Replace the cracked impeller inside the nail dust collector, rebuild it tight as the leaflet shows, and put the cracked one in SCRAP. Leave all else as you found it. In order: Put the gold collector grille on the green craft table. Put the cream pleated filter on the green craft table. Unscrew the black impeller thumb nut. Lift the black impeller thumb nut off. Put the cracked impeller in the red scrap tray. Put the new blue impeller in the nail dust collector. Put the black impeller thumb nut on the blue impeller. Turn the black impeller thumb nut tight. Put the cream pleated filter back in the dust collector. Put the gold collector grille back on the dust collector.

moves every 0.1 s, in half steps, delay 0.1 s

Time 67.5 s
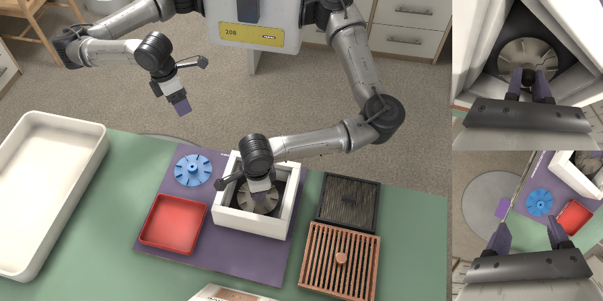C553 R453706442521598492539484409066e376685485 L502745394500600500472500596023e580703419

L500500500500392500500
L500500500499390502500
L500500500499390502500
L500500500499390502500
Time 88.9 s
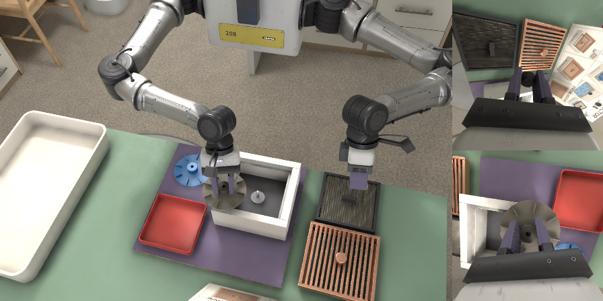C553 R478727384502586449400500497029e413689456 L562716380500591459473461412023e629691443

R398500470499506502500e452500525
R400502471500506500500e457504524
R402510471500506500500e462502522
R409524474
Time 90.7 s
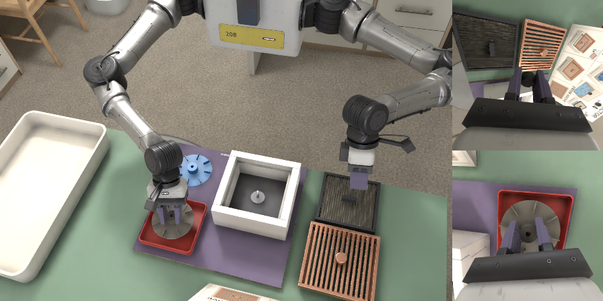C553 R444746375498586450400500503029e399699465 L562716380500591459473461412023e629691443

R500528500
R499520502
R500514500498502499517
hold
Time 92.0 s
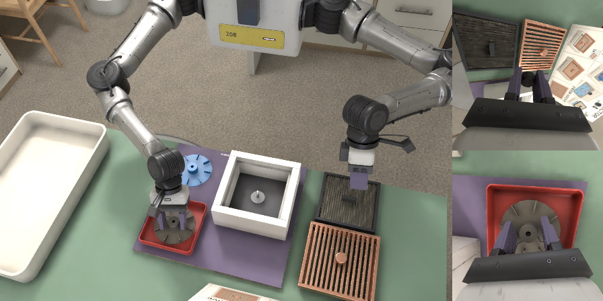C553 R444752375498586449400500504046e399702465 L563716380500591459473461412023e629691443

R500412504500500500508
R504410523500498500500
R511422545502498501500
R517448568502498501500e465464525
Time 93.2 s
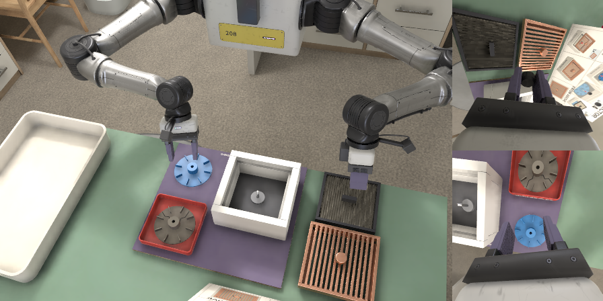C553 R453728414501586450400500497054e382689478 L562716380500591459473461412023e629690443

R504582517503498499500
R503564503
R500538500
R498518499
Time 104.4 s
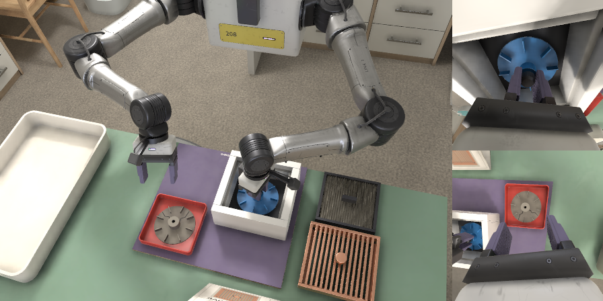C553 R441716388497587450400500506066e388684472 L502745394500600500433500425023e580705419

L500504500500610500500
L500504500500610500500
L500504500500612500500
L500504500500612500500
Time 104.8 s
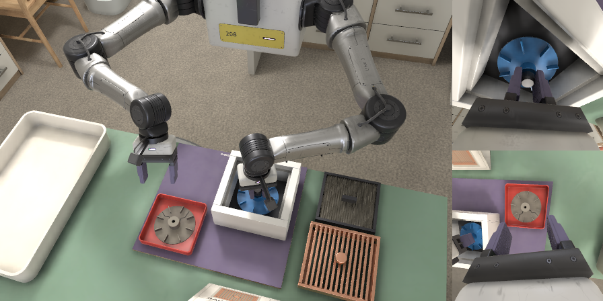C553 R441716388497587450400500506066e388684472 L502745394500600500400500499023e580703418

L500504500500612500500
L500504500500610500500
L500504500498610499500
L500504500498610499500
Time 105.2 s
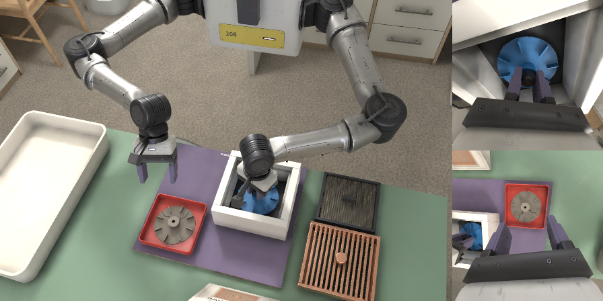C553 R441716388497587450400500506066e388684472 L502745394500600500432499574023e580701418

L500504500500612500500e501484498
L500504500501612498500
L500504500500610500500
L500504500500610500500
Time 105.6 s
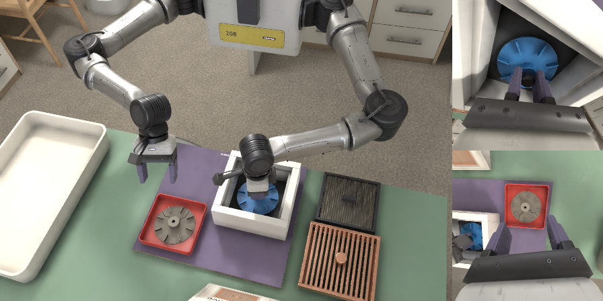C553 R440716388497587450400500506066e388684472 L502745394500600500510500600023e580698418

L500504500498612499500
L500504500500612500500
L500504500500610500500
L500504500500610500500
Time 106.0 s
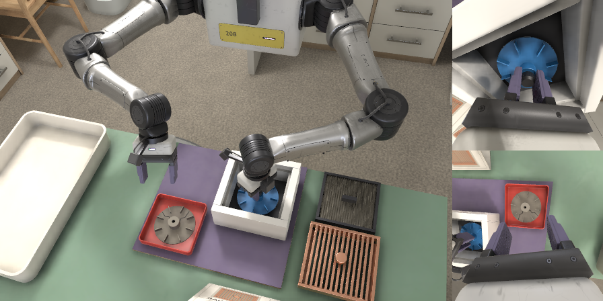C553 R440716388497587450400500506066e388684472 L502745394500600500581500559023e581697418

L500504500500612500500
L500502500500612500500
L500502500500610500500
L500502500500610500500
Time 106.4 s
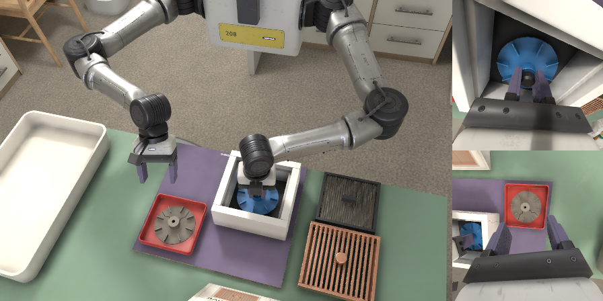C553 R440716388497587450400500506066e388684472 L502745394500600500598500480023e580696418

L500502500500602500500
L500502500500564500500
hold
hold
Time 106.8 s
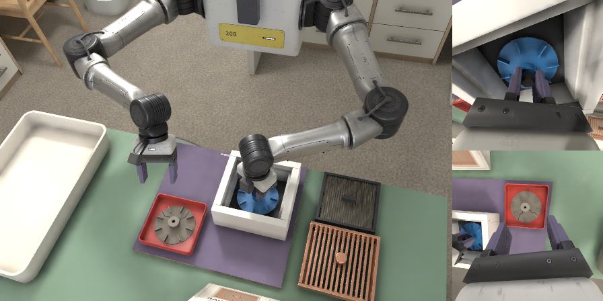C553 R440715388497587450400500506066e388684472 L502745394500600500569500428023e580695417

hold
L502502501500500500510
hold
hold
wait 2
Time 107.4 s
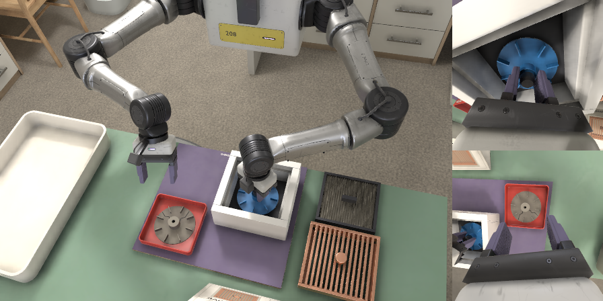C553 R440716388497587450400500506066e388684472 L502746394500600500569500428033e580696417

hold
L498500499500474500500
L500500500500430500500
L499500502500402500500
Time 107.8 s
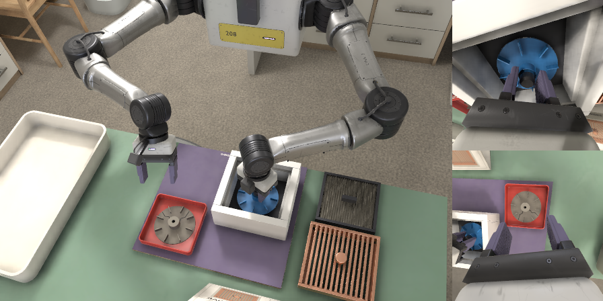C553 R440715388497587450400500506066e388684472 L502746394500600500580500439033e580696417

L500500500500392500500e500500500
L500500500500390500500
L500500500500390500500
L500502500500390500500
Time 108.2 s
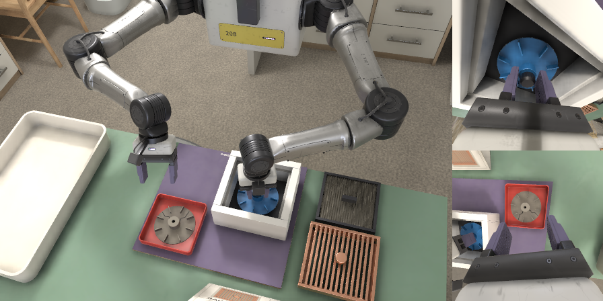C553 R440715388497587450400500506066e388684472 L502746394500600500599500517033e581696418

L500500500500390500500
L500498500500390500500
L500500500500392500500
L500502500500392500500
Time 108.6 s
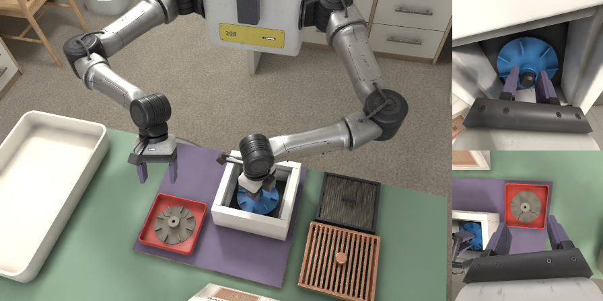C553 R440715388497587450400500506066e388684472 L502746394500600500553500585033e581698418

L500500500500390500500
L500500500500390500500
L500500500500390500500e498500499
L500500500500390500500
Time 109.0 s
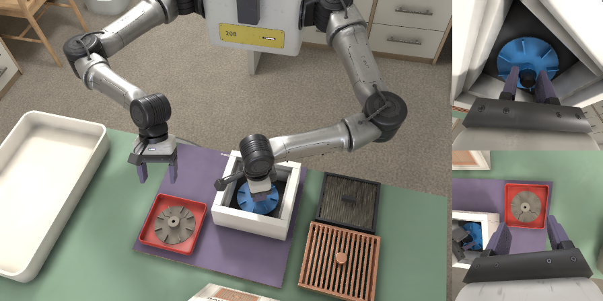C553 R440716388497587450400500506066e388684472 L502746394500600500473500596033e581700418

L500500500500390500500
L500500500500390500500
L500500500500392500500
L500500500500392500500
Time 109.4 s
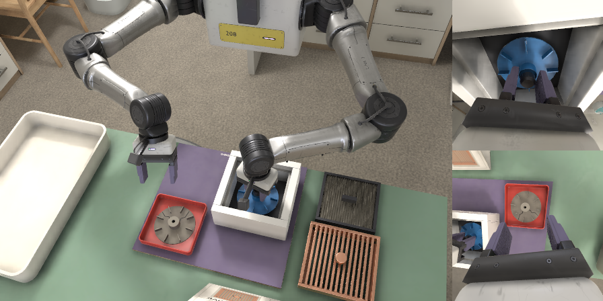C553 R440715388497587450400500506066e388684472 L502746394500600500410500544033e580701418

L500500500500390500500
L500500500500390500500
L500502500500390500500
L500500500500390500500
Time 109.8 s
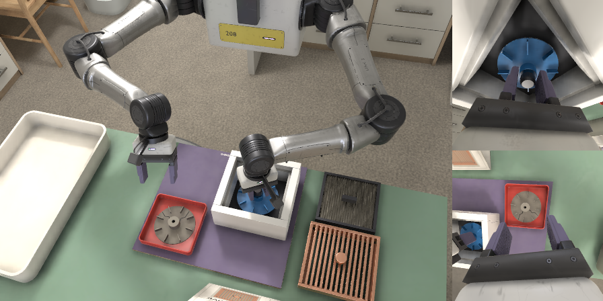C553 R440715388497587450400500506066e388684472 L502746394500600500407500463033e580703419

L500500500500392500500
L500500500500390500500e497506501
L500500500502390501500
L500500500502416501500
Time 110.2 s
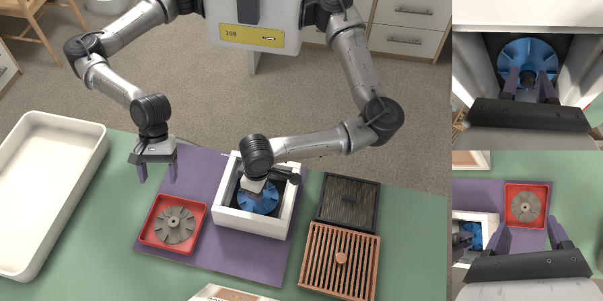C553 R440715388497587450400500506066e388684472 L502746394500600500466500406033e580706419

L500500500500460500500
hold
hold
L500500500500502500467
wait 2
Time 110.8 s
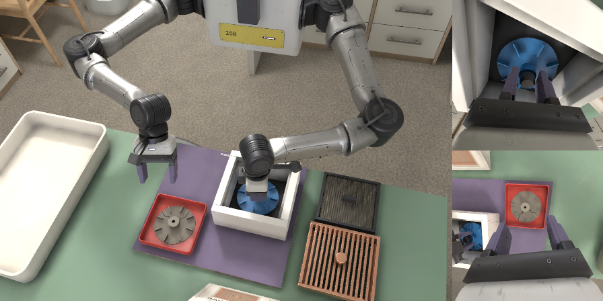C553 R440716388497587450400500506066e388684472 L502746394500600500493500400033e580707419

hold
hold
hold
hold
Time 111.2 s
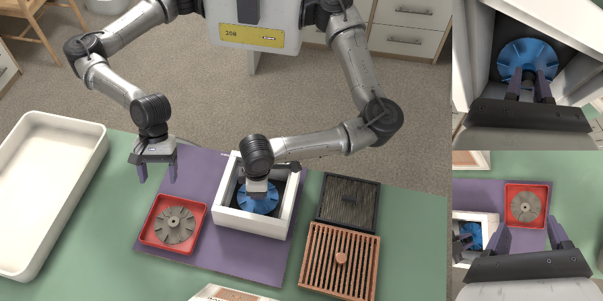C553 R440716388497587450400500506066e388684472 L502746394500600500492500400023e580707419

hold
L500500500500524500500
L500500500500568500500
L500500500500598500500
L500500500500608500500
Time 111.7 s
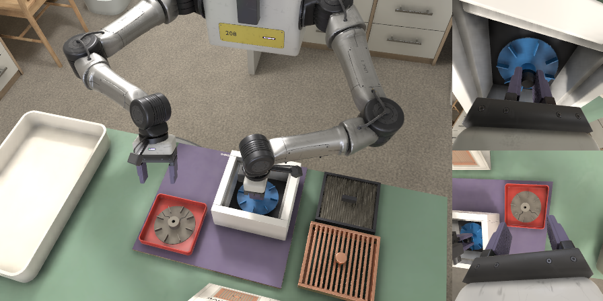C553 R440715388497587450400500506066e388684472 L502746394500600500469500405022e580706419

L500500500500610500500
L500500500500610500500
L500500500498610499500
L500500500498610499500
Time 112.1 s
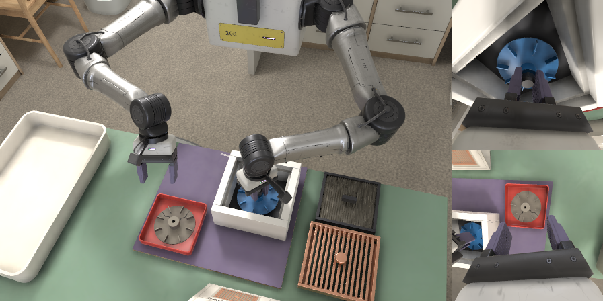C553 R440716388497587450400500506066e388684472 L502746394500600500409500459022e580704419

L500500500500610500500
L500500500500610500500
L500500500500608500500
L500500500500610500500
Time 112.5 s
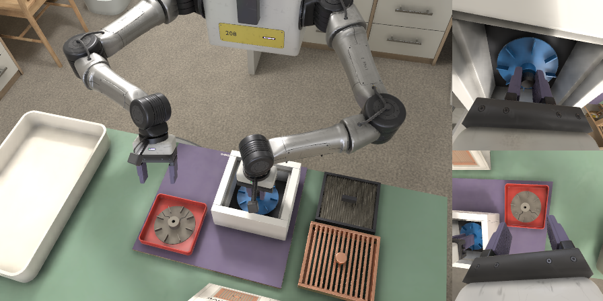C553 R440716388497587450400500506066e388684472 L502746394500600500409500541022e580702418

L500500500500610500500
L500500500500610500500e501486498
L500500500500610500500
L500500500499610502500
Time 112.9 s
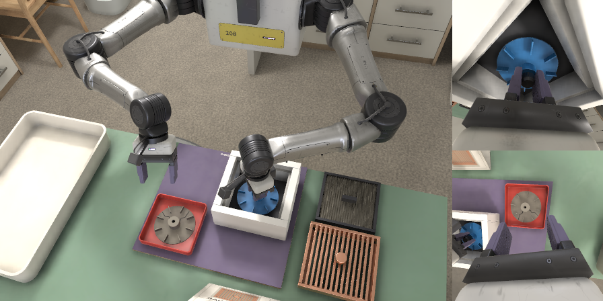C553 R440715388497587450400500506066e388684472 L502746394500600500469500595022e580700418

L500500500499608502500
L500500500500608500500
L500500500500610500500
L500500500500610500500
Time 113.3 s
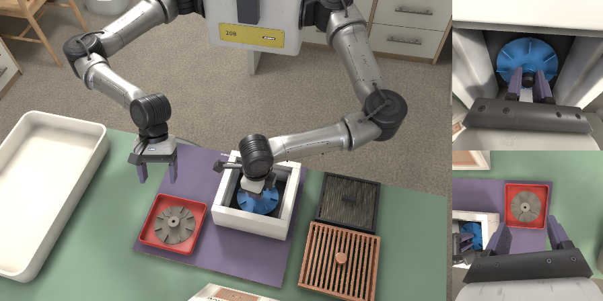C553 R440716388497587450400500506066e388684472 L502746394500600500549500587022e580698418

L500500500500610500500
L500500500500610500500
L500500500500610500500
L500500500500610500500
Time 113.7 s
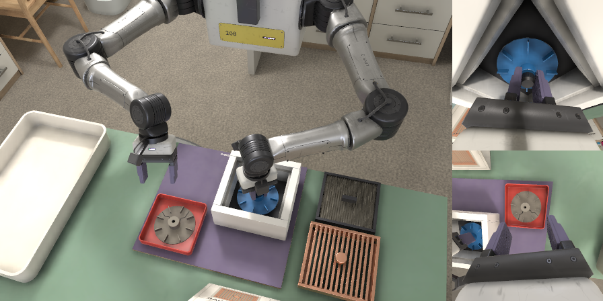C553 R440716388497587450400500506066e388684472 L502746394500600500598500521022e580697418

L500500500500610500500
L500500500500610500500
L500498500500584500500
L500498500500540500500
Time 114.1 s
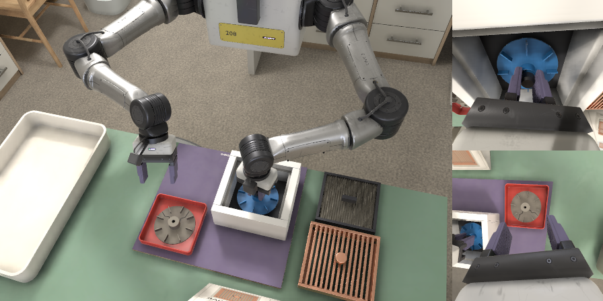C553 R440716388497587450400500506066e388684472 L502746394500600500581500441022e580696418

hold
hold
hold
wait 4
L500496500500500500510
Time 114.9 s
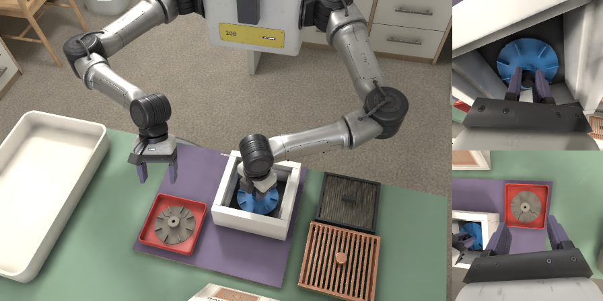C553 R440716388497587450400500506066e388684472 L502746394500600500569500428023e580696418

hold
hold
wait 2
L500500500
L500502500500474500500
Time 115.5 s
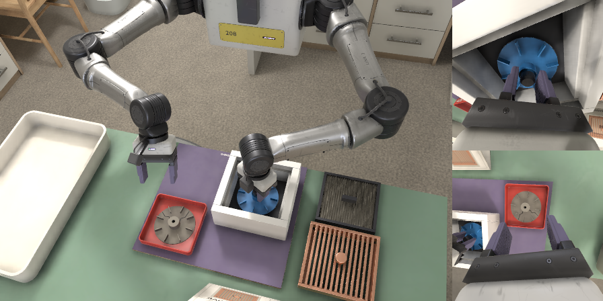C553 R440715388497587450400500506066e388684472 L502745394500600500569500428033e580695417

L500502500500430500500e498500499
L500500500500400500500
L500500500500392500500
L500500500500392500500
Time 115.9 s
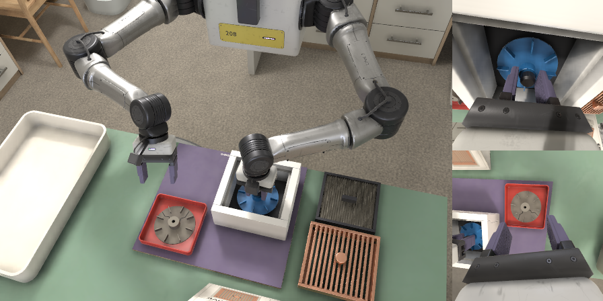C553 R440716388497587450400500506066e388684472 L502745394500600500597500476033e580696417

L500502500500390500500
L500500500500390500500
L500500500500390500500
L500500500500390500500e502500501
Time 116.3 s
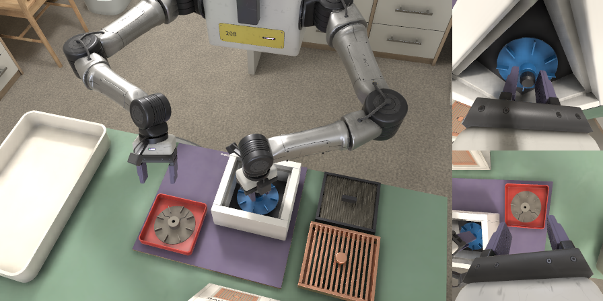C553 R440716388497587450400500506066e388684472 L502745394500600500583500555033e580697418

L500500500500390500500
L500500500500390500500
L500500500500390500500
L500500500500392500500
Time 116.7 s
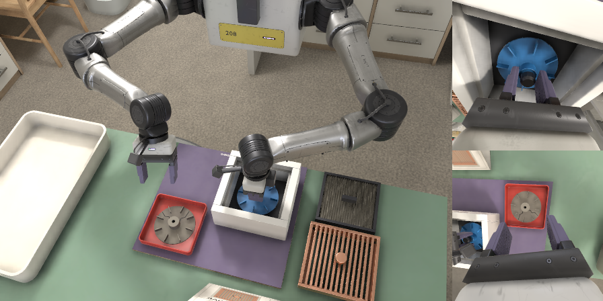C553 R440716388497587450400500506066e388684472 L502746394500600500514500599033e580698418

L500500500500392500500
L500500500500390500500
L500500500500390500500
L500500500498392499500
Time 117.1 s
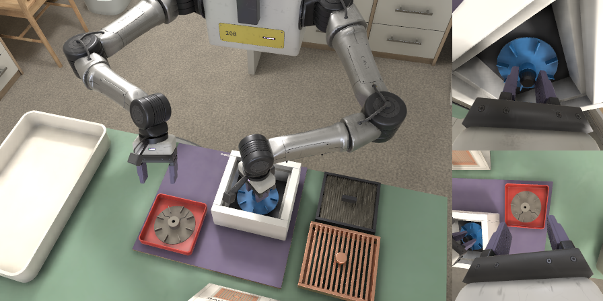C553 R440716388497587450400500506066e388684472 L502746394500600501436500577033e580700418

L499500502498392499500
L499500502500390500500e500504500
L500500500500390500500
L501500498500390500500
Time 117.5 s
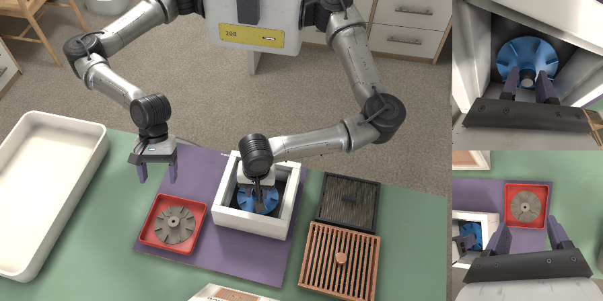C553 R440716388497587450400500506066e388684472 L502746394500600500400500504033e580702418

L500500500500390500500
L500500500500390500500
L500500500500390500500
L500500500500392500500
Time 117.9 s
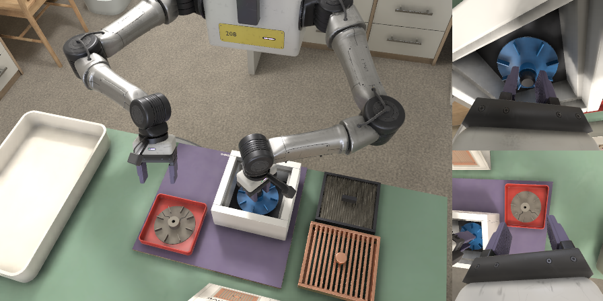C553 R440715388497587450400500506066e388684472 L502745394500600500430500428033e580704419

L500500500500392500500
L500500500500416500500
L500502500500458500500
L500500500
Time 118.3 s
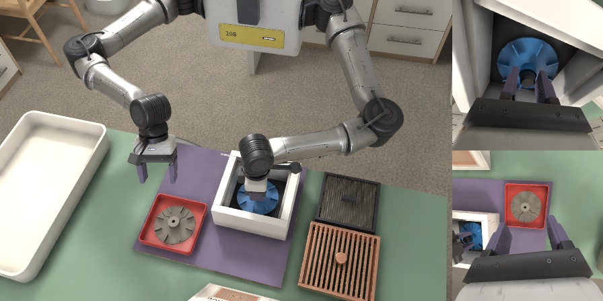C553 R440716388497587450400500506066e388684472 L502746394500600500492500400033e580707419

hold
L500500500500502500468
L500500500
hold
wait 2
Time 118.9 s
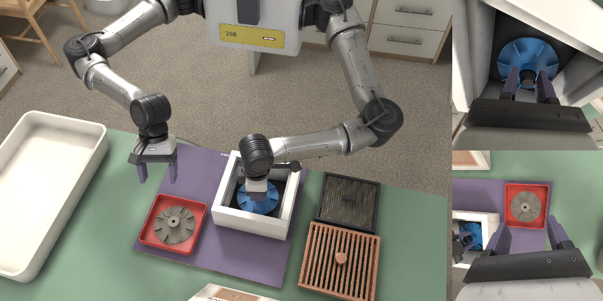C553 R440716388497587450400500506066e388684472 L502746394500600500493500400033e580707419

hold
hold
hold
L500500500500524500500
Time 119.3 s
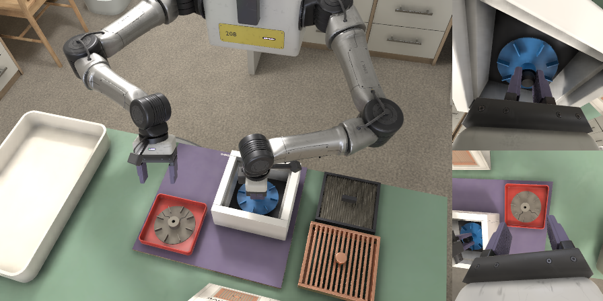C553 R440715388497587450400500506066e388684472 L502746394500600500493500400023e580707419

L500500500500570500500
L500500500500600500500
L500500500500608500500e503480497
L500500500500610500500
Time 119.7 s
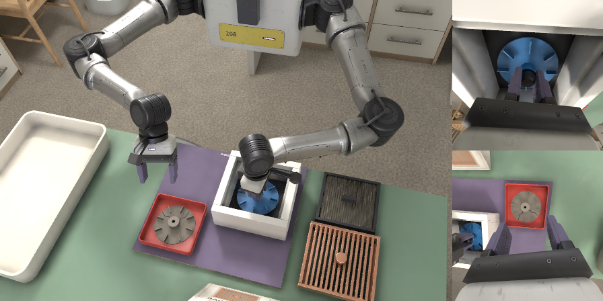C553 R440716388497587450400500506066e388684472 L502746394500600500450500413023e580706419

L500500500500610500500
L500500500500608500500
L500500500500610500500
L500500500500610500500
